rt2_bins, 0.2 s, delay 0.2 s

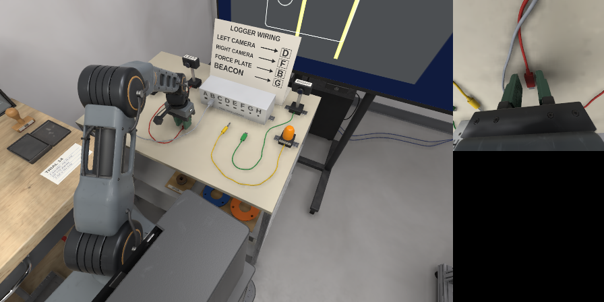R 282 -466 29, 0 0 -100, 100 8 0, 28. Base. Camera -237 -29 706, 35 -49 -80, -83 -56 -3

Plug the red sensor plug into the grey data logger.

0 128 128 127 128 128 128 179 128 128 128
